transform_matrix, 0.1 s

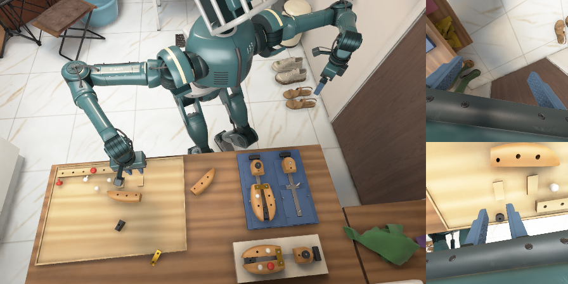R 236 -502 878, -1 1 -100, -38 -92 0, 31. L 317 322 981, -1 0 -100, -39 92 0, 110. Base. Camera 666 -434 1756, -39 25 -89, 51 86 2
right matrix: 0.924 -0.382 -0.012 0.236 -0.382 -0.924 0.006 -0.502 -0.014 -0.001 -1.000 0.878; gripper: 0.031
left matrix: -0.921 -0.390 -0.007 0.317 -0.390 0.921 -0.003 0.322 0.008 0.000 -1.000 0.981; gripper: 0.110
base: 0.000 0.000 0.000

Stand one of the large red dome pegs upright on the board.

right matrix: 0.927 -0.374 -0.006 0.206 -0.374 -0.927 0.000 -0.560 -0.006 0.003 -1.000 0.878
left matrix: -0.921 -0.390 -0.007 0.317 -0.390 0.921 -0.002 0.322 0.008 0.001 -1.000 0.981
